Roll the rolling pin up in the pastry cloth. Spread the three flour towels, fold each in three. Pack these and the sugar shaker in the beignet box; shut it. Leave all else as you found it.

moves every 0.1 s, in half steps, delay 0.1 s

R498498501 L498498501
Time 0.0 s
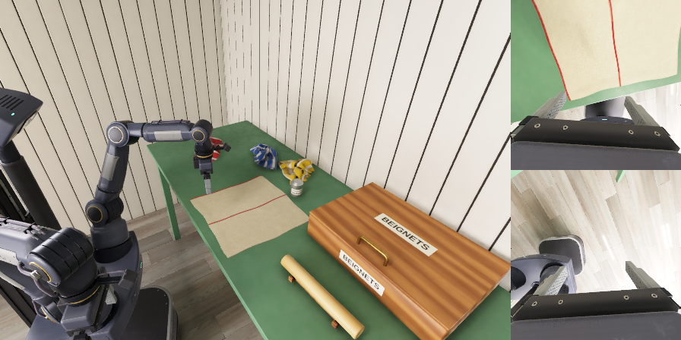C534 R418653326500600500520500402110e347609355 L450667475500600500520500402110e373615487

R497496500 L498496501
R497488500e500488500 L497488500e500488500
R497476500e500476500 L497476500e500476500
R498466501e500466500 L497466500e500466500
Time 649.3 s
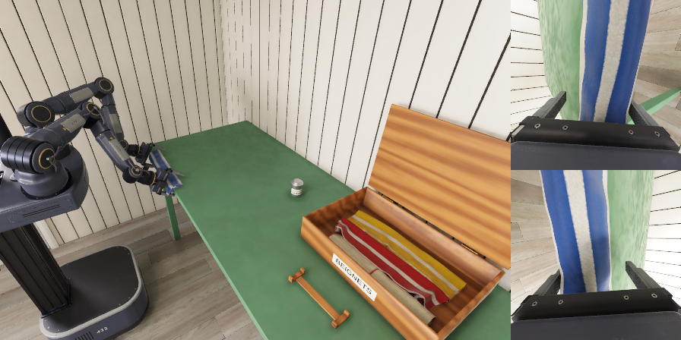C534 R402708530570557543548418531110e318614530 L361708596569558543451582469110e298608607

R502490499e516480498 L502490499
R498486497e509480499 L498484497
R498488497500500500497e506488498 L498486497
R498488497 L496488495
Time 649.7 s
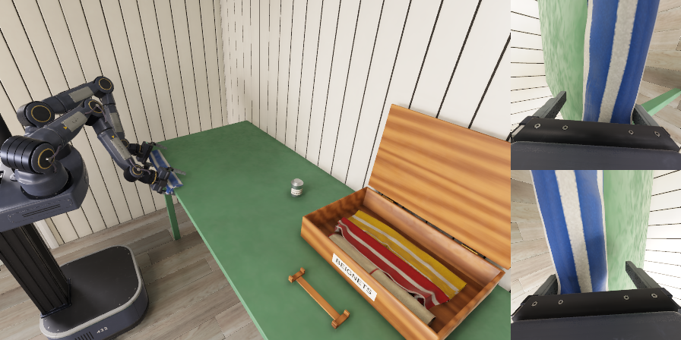C534 R402706530570557543548418531110e320611530 L361706596569558543451582469110e298607607

R495488496500500500494 L495488494502500499494
R493490493 L494490495
R493492493500500500497 L494490495500500500492
R494492495 L494490495
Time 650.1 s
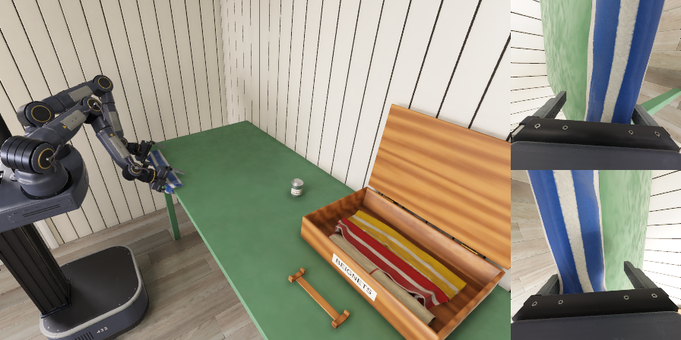C534 R401704530570558543549418531101e319608530 L360704595570557544452582470110e297605607

R494492495502500499497 L494492495
R494490495 L494492495500500500496
R494490495500500500497 L494490495500500500493
R494490495 L494490495
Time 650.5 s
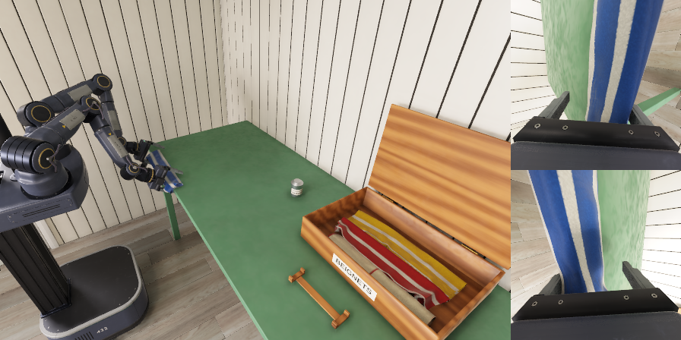C534 R400702529570557543548418530095e318608530 L359702595570557543451582469095e297604607

R495492494500500500497 L494490495500500500497
R493494493 L493492493
R490494493500500500496 L490494490502500499497
R489494491 L489494491
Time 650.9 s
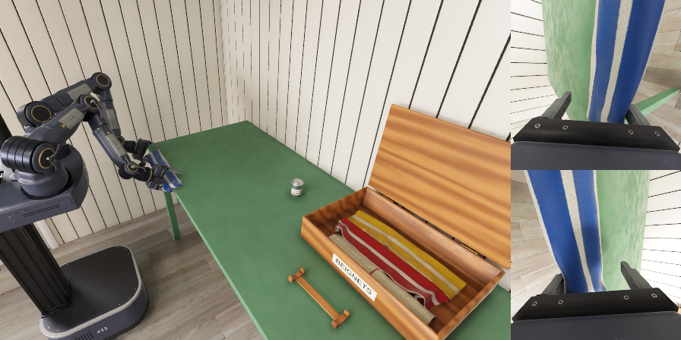C534 R398701528570557543548418531088e317606530 L357701593570557543452582470089e297602607

R489496491500500500497 L489496491500500500496
R489496491 L489494491
R489496491500500500495 L489494491500500500495e492504503
R493494493 L491494494
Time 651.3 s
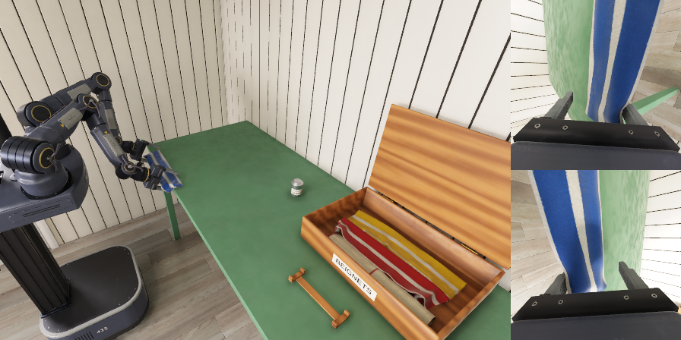C534 R396700527570557543548418531080e316605530 L355700592570557543452582469080e296602607

R495494494500500500495 L494494495500500500495
R498494497
R498494497503500500495 L498494497500500500495
R498494497 L498492497
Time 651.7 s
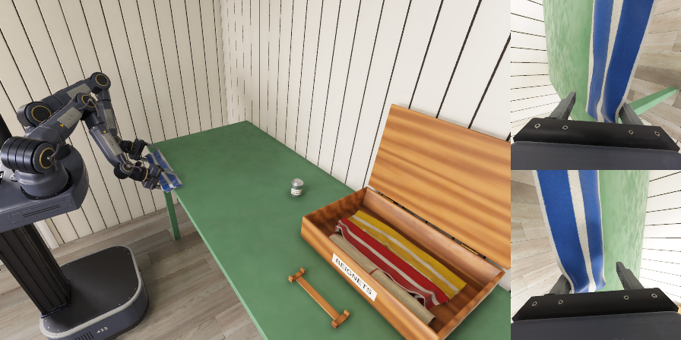C534 R395699526570557543548418531070e315605530 L354699592570557543452582469070e295602607

R496494495500500500495 L496492495500500500495
R495494496 L496494495
R495494496500500500495 L496494495500500500495
R498494497 L498494497
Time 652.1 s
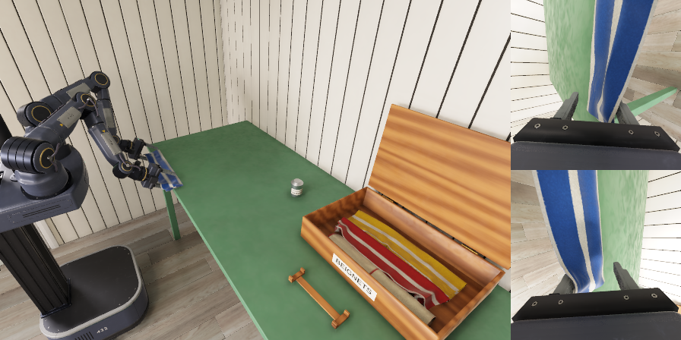C534 R395698526570557543549418530060e315603530 L353698591570557543452582469060e295601607

R498496497 L498494497
hold
R498498497
hold
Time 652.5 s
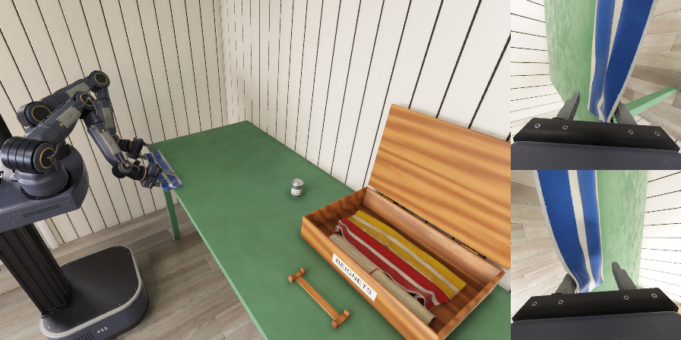C534 R394697525569557543549418530060e314603529 L353697591570557543452582469060e295600607

hold
hold
R500500497500500500494 L498498497502500499494
R498500497 L496500495
R496500495500500500492 L496500495500500500492
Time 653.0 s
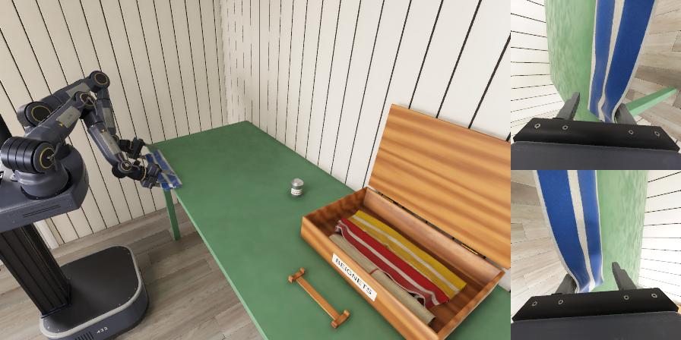C534 R394697525569557543549418530060e314603529 L353697591570557543452582470060e295600607

L498500497500500500492
R498500497500500500492 L498498497501500502492
R498500497 L496500495501500502492
R496500495500500500492 L496500495500500500492
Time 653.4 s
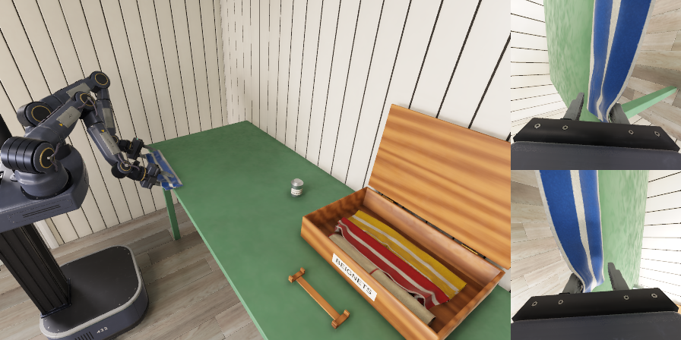C534 R394698525569558543549418531044e314603530 L353698590570557544451582470040e295601607

L496500498500500500492
R495500496502500499494 L496498498500500500494
L496498495500500500492
R496500495500500500494 L496500495
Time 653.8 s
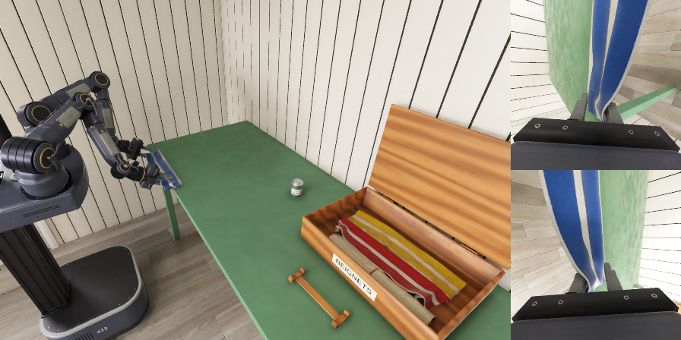C534 R393698525570557544548418530030e314604530 L352698590569557543451582470025e295601607

R498502497 L496502495500500500494
R498502497500500500494 L498502497
R496502495 L498502497500500500494
R496502495500500500494 L498500497
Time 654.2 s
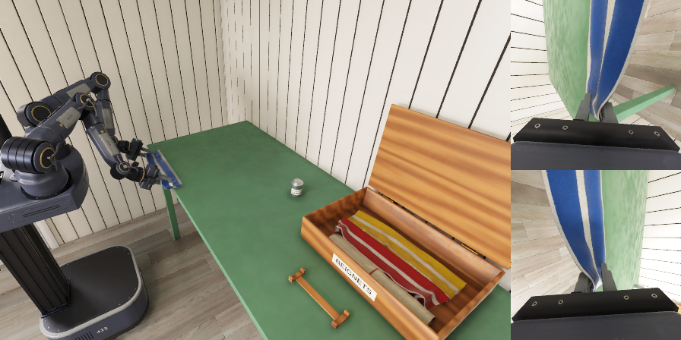C534 R393698524570557543548418530018e313604530 L351699590569557543451582469013e295602607

R496502495 L496500495502500499496
R498502497500500500496 L496502495
R498502497 L496502495500500500497
R496502495500500500497 L498502497
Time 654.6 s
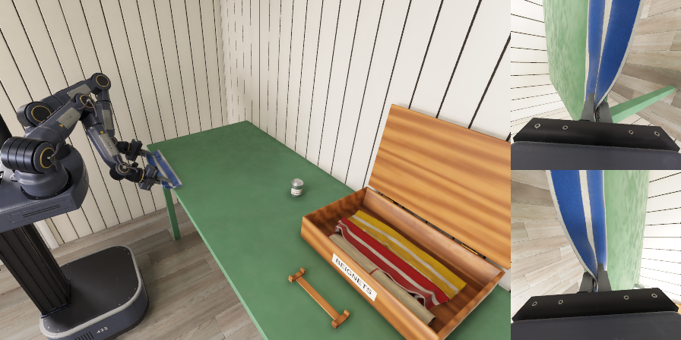C534 R392699524570557543548418531006e313605530 L351699589570557544452582470003e295603607

R496502495 L496502495
hold
R499500498 L498500497500500500497
R499500498500500500497
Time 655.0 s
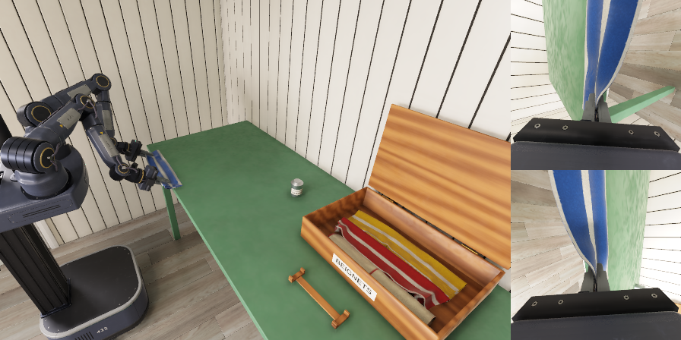C534 R392700524570557543548418531003e313606530 L350700589570557544452582470003e295603608

hold
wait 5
Le513490493
L499498496e536476479
Le558468461
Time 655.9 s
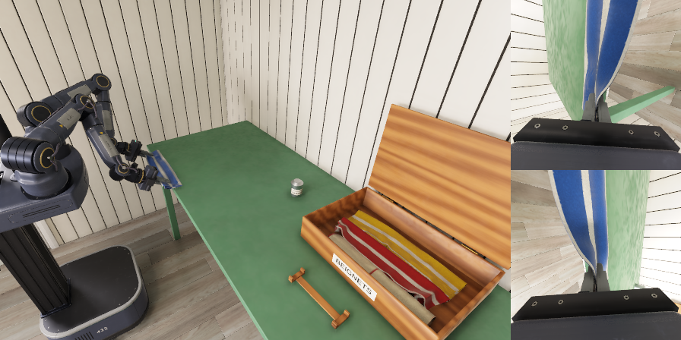C534 R392700524570557543548418530003e313606530 L350700589570557543452582469003e296603607

Le560466457
Le559468452
Le560470447
Le558476443
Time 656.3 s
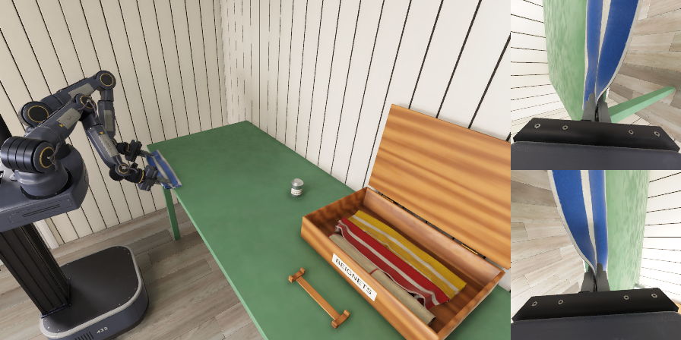C534 R392700524570557543548418530003e313606530 L350700589570557543452582470003e309596598

R499496498 L500494500e549476445
R502486499500500503500 L502486499500500503500e528468460
R503478500498500504500 L503478500498500504500e508462474
R503476500498500504500 L503476500498500504500
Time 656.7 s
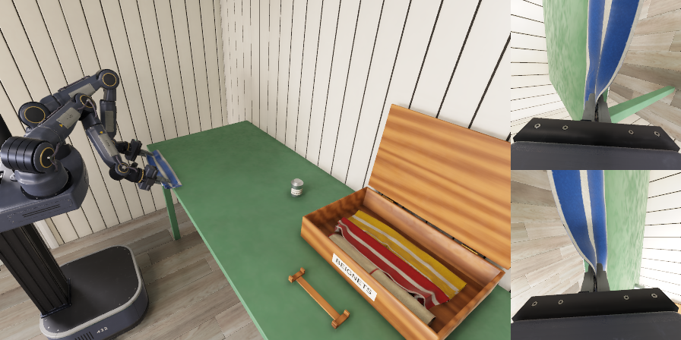C534 R392698524569558543549418530003e313604530 L351698589569558543451582469003e318591587

R504476502498500504500 L503476500498500504500
R504476502498500504500 L503474500498500504500
R506474501496500505500 L506474501496500505500
R507468503496500505500 L507470503496500508500
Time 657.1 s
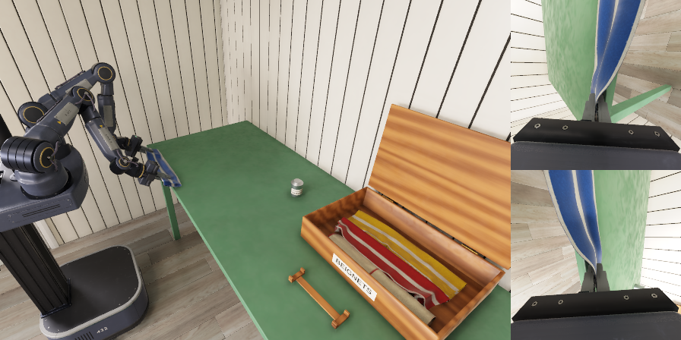C534 R393693524567561542552421532003e315594528 L351693590567561542448579467003e316580584

R508466501495500506500 L510466503496500508500
R510464503496500508500 L508462504496500508500
R510464503496500508500 L510462503496500508500
R508466504496500508500 L508464504496500508500
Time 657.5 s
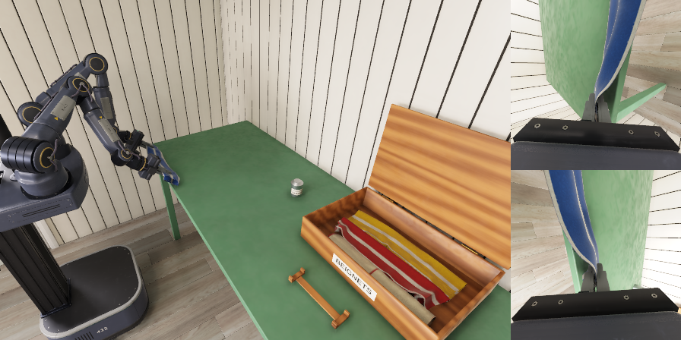C534 R395687525564565540555424535003e318584524 L353687591564565540445576465003e312571581

R509464506496500508500 L509464506496500508500
R511462505496500508500 L509464506496500508500
R510464503494500509500 L510464503496500508500
R508466504494500509500 L510464503493500507500
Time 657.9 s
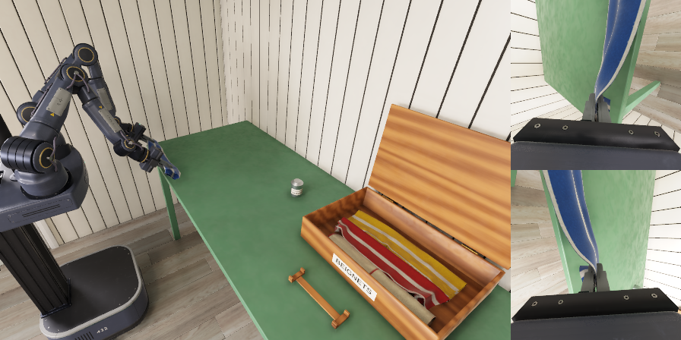C534 R397678527560571537560430538003e323568515 L356678592560571537440570462003e305559575

R513462501495500506500 L513462501495500506500
R525456490496500505500 L524456492497500507500
R534450483496500505500 L534450483497500507500
R538448480497500507500 L538448477497500507500
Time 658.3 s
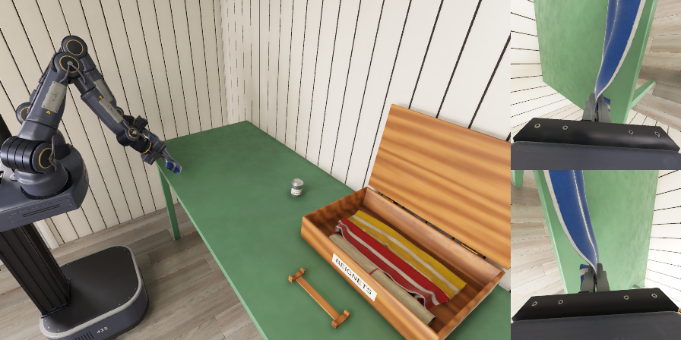C534 R401669526556575535564434540003e330556504 L360669592556575535436566460003e301550566

R536450479497500507500 L536450479496500505500
R538448477496500505500 L539448479496500505500
R538448480496500505500 L538448480497498507500
R538448480496500505500 L538448480497498507500
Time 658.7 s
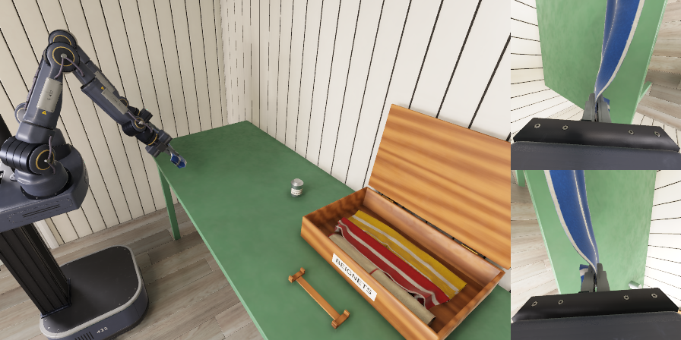C534 R409660523553578533566438542003e337548490 L367660588553578533434562459003e301545555

R539448479497500507500 L538448477496500505500
R538448480497500507500 L538448480496500505500
R532452482498500504500 L533454484498500504500
R515476489 L516476491e509506461
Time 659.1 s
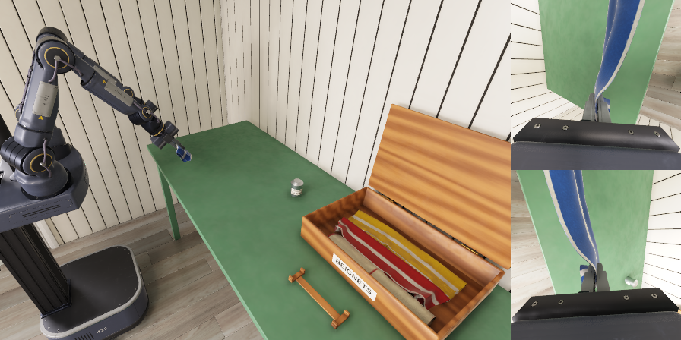C534 R418648518549582531569442543003e349542464 L377647583549581531431558457003e304544531

R502492499
hold
L496500501
hold
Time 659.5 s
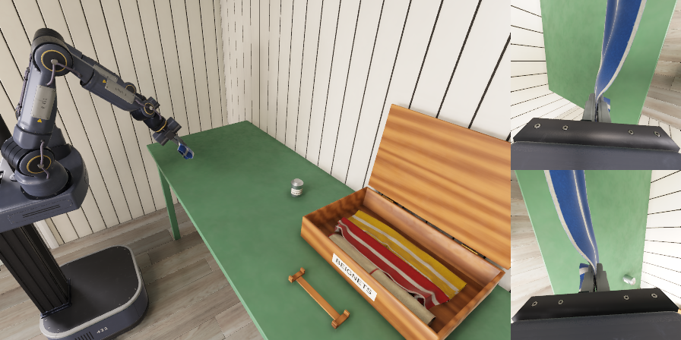C534 R420646517549582531569442543003e350542462 L378646583549582531431558456003e304544529

hold
R496500501 L496498501
R494500502
hold
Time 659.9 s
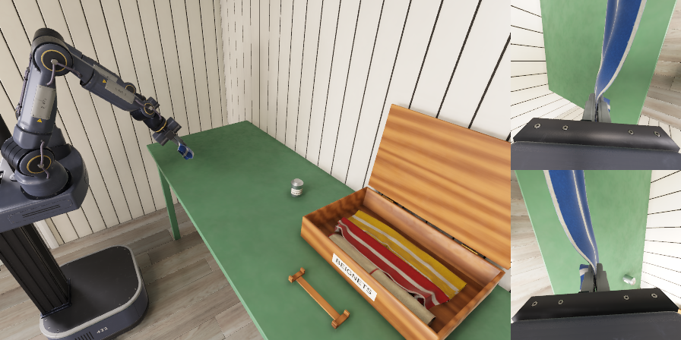C534 R419646517549582531569442543003e350542463 L378646583549582531431558457003e304544529

hold
hold
hold
hold
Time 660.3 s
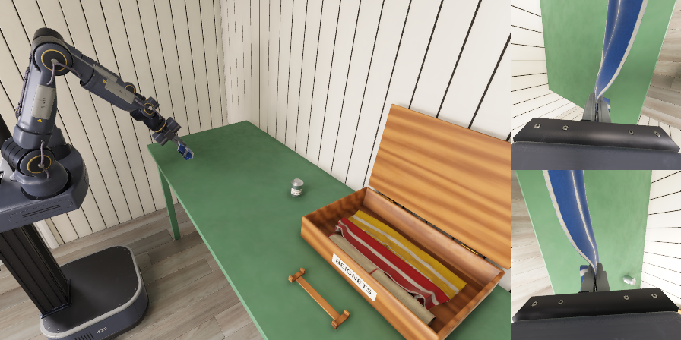C534 R419646517549582531569442543003e349542463 L378646583549582531431558457003e304544530

hold
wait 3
B500499500
B502497500
B504492500
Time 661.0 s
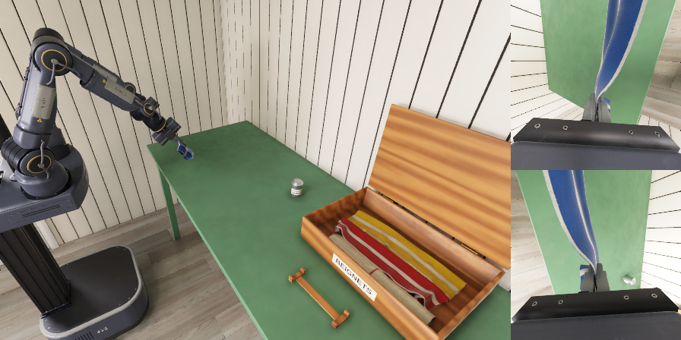C534 R419646517549582531569442543003e349542463 L378646583549582531431558456003e304544529

B506487500
B508483501
B511479501
B513475501
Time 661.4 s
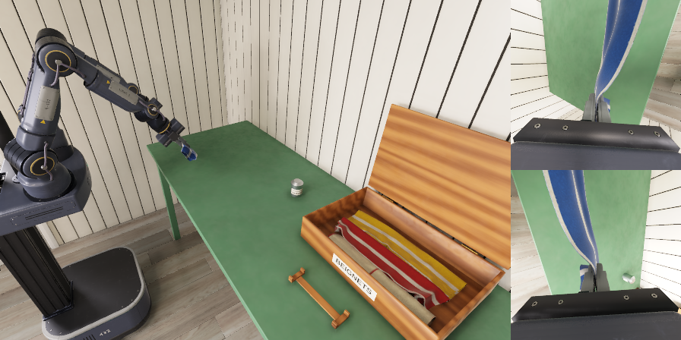C534 R426646513549582531569442543003e357542459 L385646579549582531431558456003e311544525

B514471501
B516467501
B518464501
B520460501
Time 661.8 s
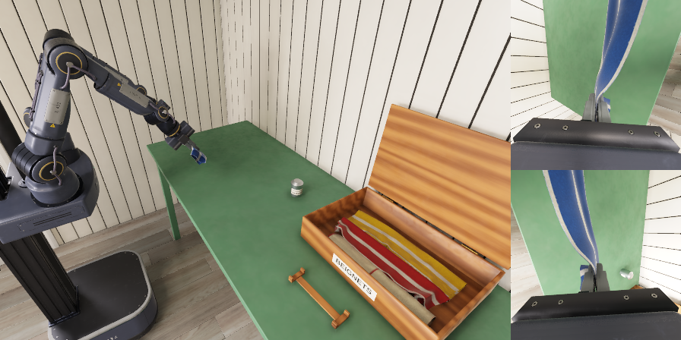C534 R439646505549582531569442544003e370542450 L398646570549582531431558456003e324544517

L499500498 B522457501
B523453501
B525449501
B526447501
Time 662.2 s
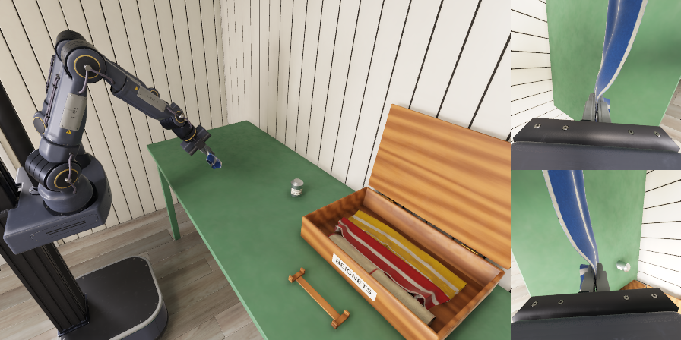C534 R455646496549582531569442544003e384542442 L414646561549582531431558456003e338544508

B528444502
B529442502
B530441502
R497498500 B531439501
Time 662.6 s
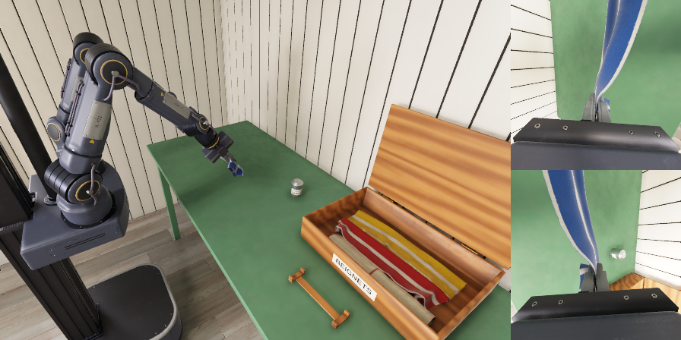C534 R479646481548582531569442544003e407542428 L437646546548582531431558456003e361544494

B531437501
B531436502
B533433502
B533434502
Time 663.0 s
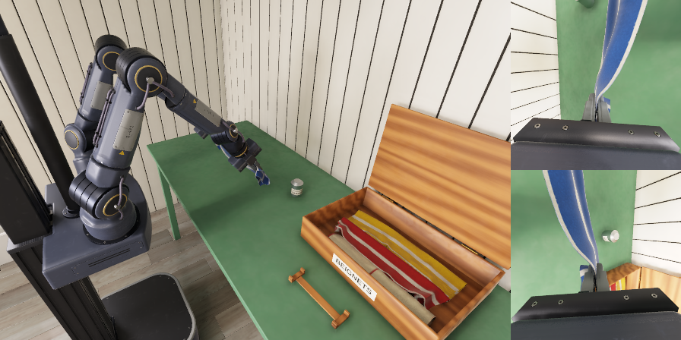C534 R505646466548582532568442545003e433542412 L462646531548582532432558455003e386544478

B533433502
B534432502
B533434502
B534433502
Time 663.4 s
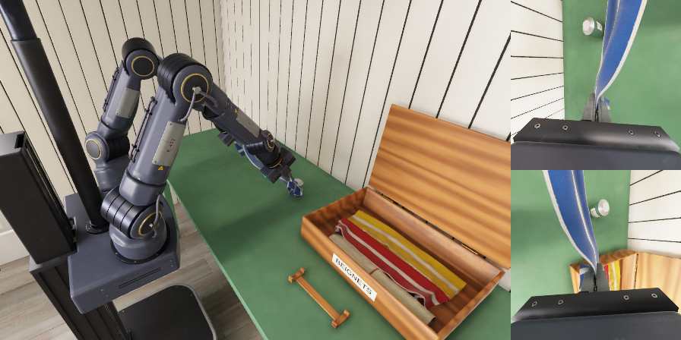C534 R532646450548582532568442545003e460542396 L490646514548582532432558455003e414544462

B533433502
B532435501
B532436501
B532437502
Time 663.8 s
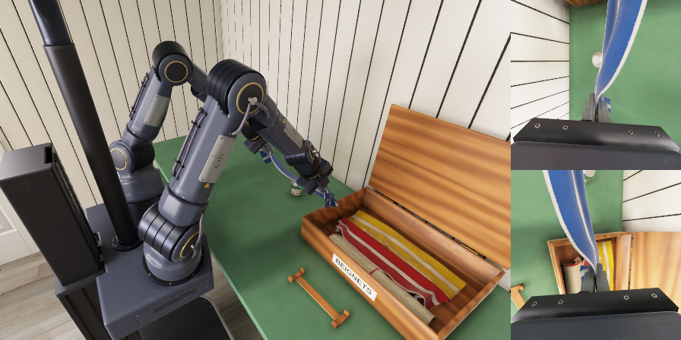C534 R560646434548582532568442545003e488542380 L517646498548582532432558455003e441544445

B530441502
B528443502
B528443502
B527446501
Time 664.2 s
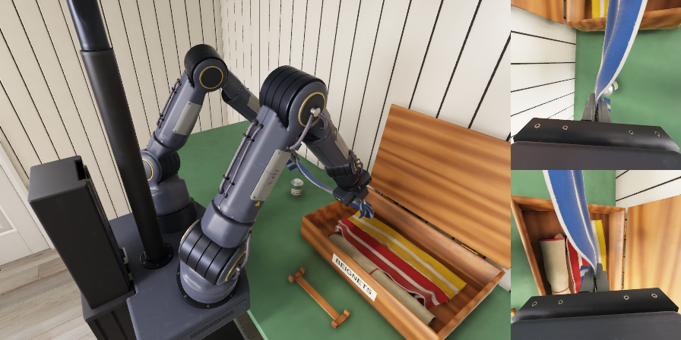C534 R584646420548582532568442546003e514542365 L541646484548582533433558454003e466544430

B525449501
B524452501
B522455501
B521458501
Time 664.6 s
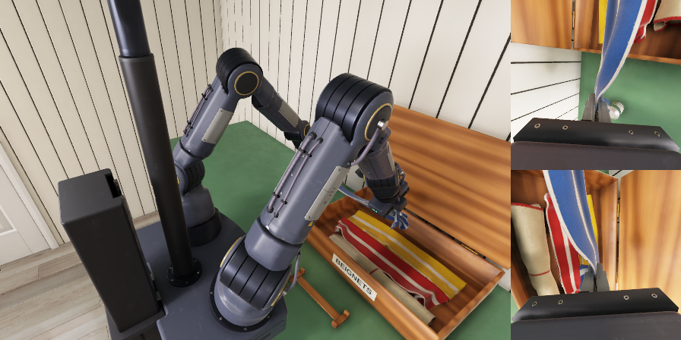C534 R605646408548582533568442546003e535542352 L562646472548582533433558454003e488544417

B519462502
B517466501
B515470501
B513474501
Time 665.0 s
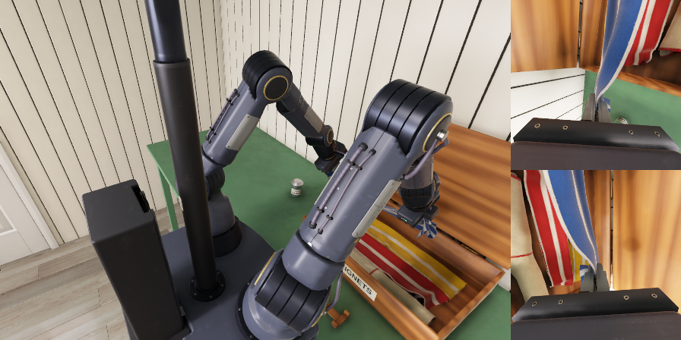C534 R622646399547582533568442546003e555542341 L578646462548582533433558454003e507544406

B511477501
B509482500
B507487500
B504491500
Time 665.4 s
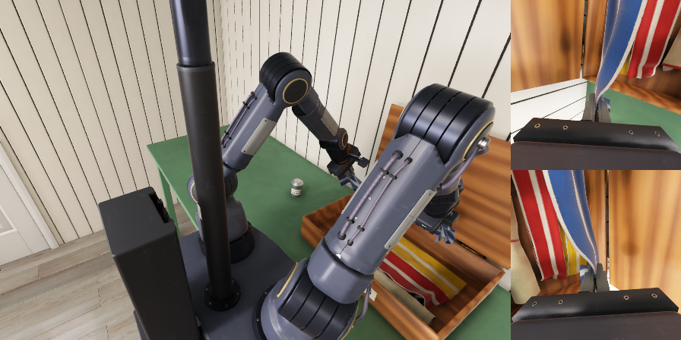C534 R630646394547582533567442546003e561542338 L586646458547582533433558454003e513544402

B502495500
hold
hold
hold
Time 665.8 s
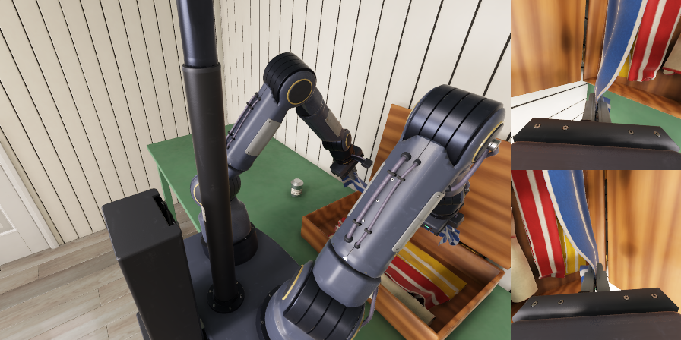C534 R631646393547582533567442546003e564542336 L587646457548582533433558454003e516544401

hold
hold
hold
hold
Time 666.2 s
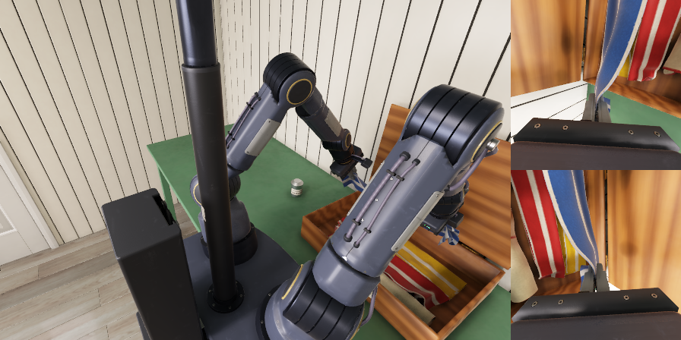C534 R631646394547582533567442546003e564542336 L587646457548582533433558454003e516544401

hold
hold
R516510498 L519510499
R535522497500502500500 L539522499500502500500
R544528496 L549528499
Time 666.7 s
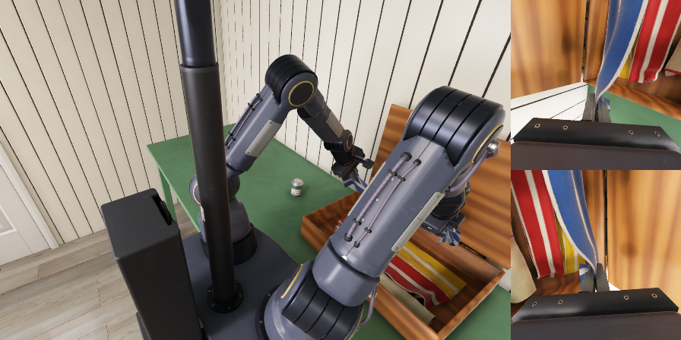C534 R633648394547582533568442546003e565543337 L590647457548582533433558454003e517545401

R543526494502502499500 L549528499502502499500
R541524495 L546526499500504497500
R539524496500502497500 L544524500
R541526495499504498500 L546524502
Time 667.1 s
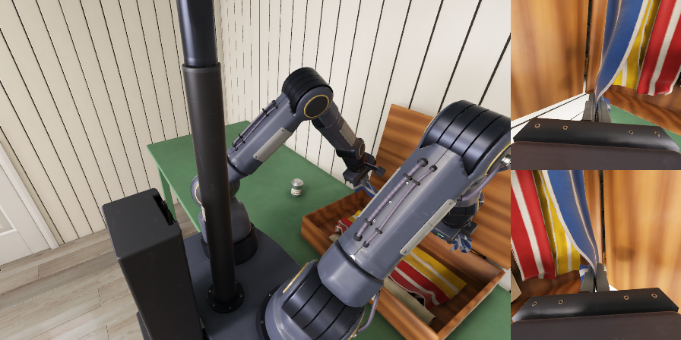C534 R643654393548581532568442545003e573548338 L601654457549581532432558455003e526552402

R541526495 L546526499500502500500
R541526495500502500500 L548526498
R536526496502502499500 L543526498502504499500
R527530500 L531530502
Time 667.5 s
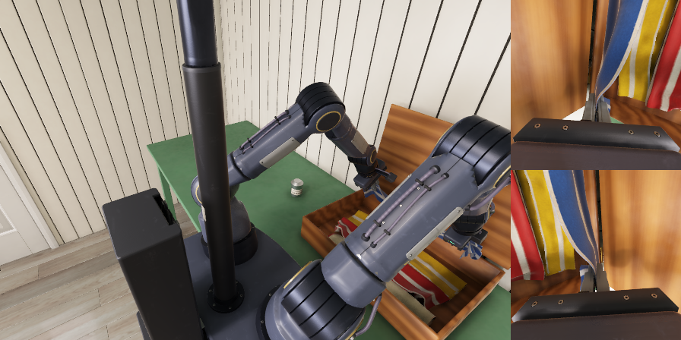C534 R653660392549581531569442543003e580554339 L611660457549581532431558456003e534560402

R516534506 L516534508
R510534510 L510536510
R509536509 L509536509
R510536507 L510536507
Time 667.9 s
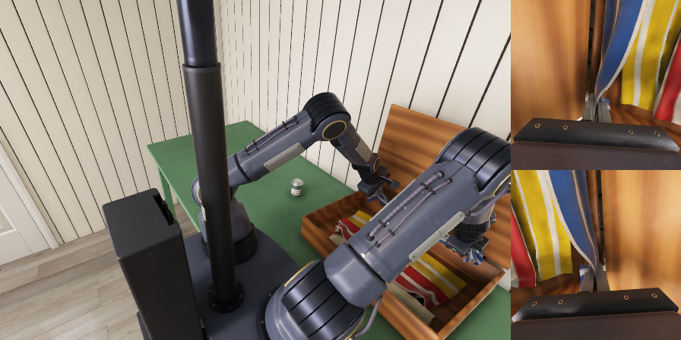C534 R657668393550581532568441543003e585561343 L616668459550581531431559457003e539566405

R510536507 L510536507
R510536507 L510538507
R507536507 L509536506
R498524501 L497524500
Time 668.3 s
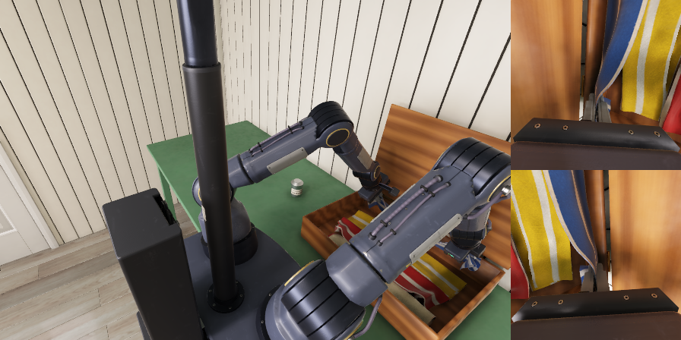C534 R660677395550581531568441543003e590569348 L619677460550581531431559457003e544574409

R487514492 L487514492
R480508490 L481508491
R480510490 L481510491
R484512492 L481510491
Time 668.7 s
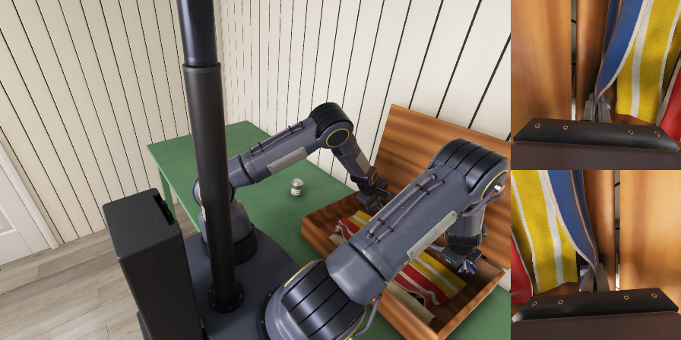C534 R658680393550581532568441543003e589569350 L617680459550581531431559457003e544574410

R483512490 L483512490
R483510490 L483510490
R481510491 L483510490
R481510491498500501500 L483512490498500501500
